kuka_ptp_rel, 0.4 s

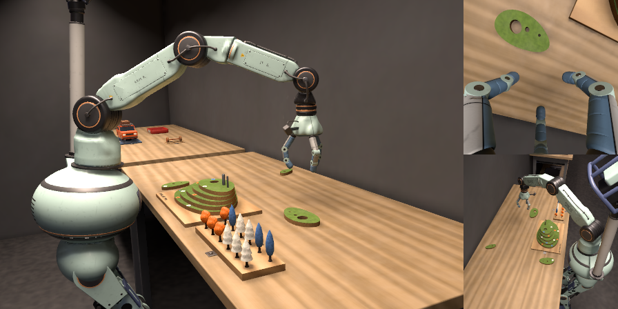R joints 35 50 58 4 67 -116, 532 -369 125, 0 0 -100, 16 99 0, 79, tips 0 -48 146, 41 24 146, -41 24 146. Torso joints 305. Base. Camera -150 -1396 397, 39 90 -19, 92 -40 -4

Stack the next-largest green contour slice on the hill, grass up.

PTP_REL {A1 0.42, A2 -0.54, A3 0.88, A4 0.29, A5 -0.43, A6 -0.54}
GRIP(79.7)
SET_base({forward -9.5, left -6.1, turn_left -0.01})
